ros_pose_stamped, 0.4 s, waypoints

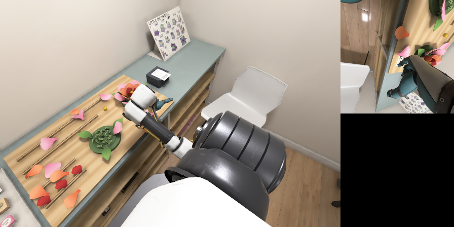R 345 -427 140, -14 -87 -46, 56 32 -77, 56, tips 15 -1 124, 15 95 125, 6 43 74, -10 40 66, -21 39 59. Base. Head -53 53. Camera 36 -64 691, 36 -48 -80, -80 -60 0
pose: {position: {x: 0.3453, y: -0.4270, z: 0.1399}, orientation: {x: 0.287, y: 0.806, z: -0.509, w: 0.094}}
gripper: {position: 0.0556}
thumb: {thumb_x: 0.0149, thumb_y: -0.0014, thumb_z: 0.1244}
index: {index_x: 0.0148, index_y: 0.0952, index_z: 0.1254}
middle: {middle_x: 0.0063, middle_y: 0.0432, middle_z: 0.0740}
ring: {ring_x: -0.0097, ring_y: 0.0400, ring_z: 0.0658}
little: {little_x: -0.0214, little_y: 0.0387, little_z: 0.0592}
base: {forward: 0.0000, left: 0.0000, turn_left: 0.000}
head: {pan: -0.926, tilt: 0.919}

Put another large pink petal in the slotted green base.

pose: {position: {x: 0.3679, y: -0.4193, z: 0.1291}, orientation: {x: 0.516, y: 0.738, z: -0.425, w: 0.089}}
thumb: {thumb_x: 0.0144, thumb_y: -0.0019, thumb_z: 0.1239}
index: {index_x: 0.0149, index_y: 0.0954, index_z: 0.1254}
middle: {middle_x: 0.0063, middle_y: 0.0431, middle_z: 0.0740}
ring: {ring_x: -0.0098, ring_y: 0.0399, ring_z: 0.0658}
little: {little_x: -0.0213, little_y: 0.0389, little_z: 0.0590}
base: {forward: 0.0001, left: 0.0000, turn_left: -0.001}
